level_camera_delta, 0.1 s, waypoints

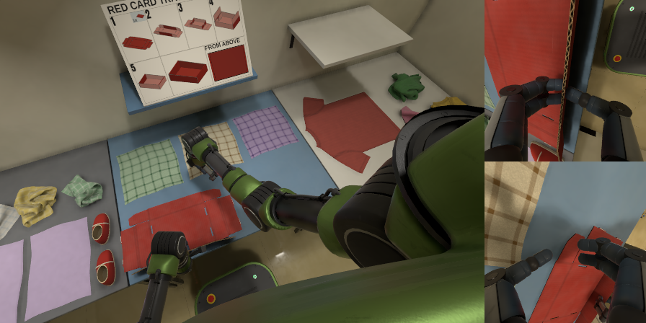R -138 876 441, 32 91 -25, 72 -41 -56, 34, tips 0 -26 129, 12 25 131, -12 25 130. L -211 913 142, -13 93 35, 32 38 -87, 0, tips 0 7 128, 12 -7 130, -12 -8 130. Base. Camera 939, 0 86 50, 100 0 0

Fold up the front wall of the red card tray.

R500500500500500500501t500500500i500500500m500500500 L514499509507499503500t500489492i500509495m500509495 B500500500
